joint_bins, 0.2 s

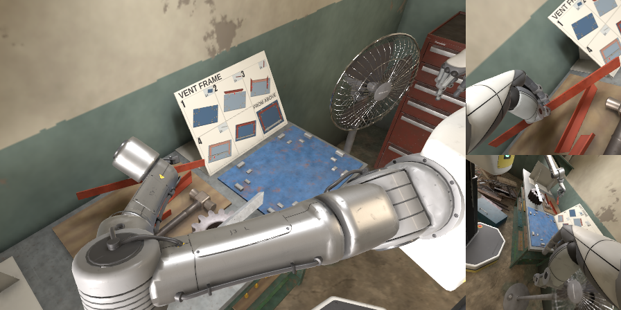R joints 108 128 -107 134 131 -63 -56, 345 -431 264, 0 0 -100, 31 95 0, 31, tips 13 18 134, 16 83 136, 7 47 80, -11 44 71. L joints 31 91 -52 114 47 -31 49, 610 478 150, 14 0 -99, -98 15 -14, 0, tips 17 -42 134, 26 -56 135, 7 -56 135, -11 -46 60. Torso joints 781. Base. Camera -77 603 834, 63 -38 -68, -51 -86 0

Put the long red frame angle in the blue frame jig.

128 128 128 128 128 128 128 78 128 128 128 128 128 128 128 128 128 128 128 128 151 140 112 141 196 136 44 0 128 128 128 128 128 128 128 128 128 128 128 128 128 128 128 128
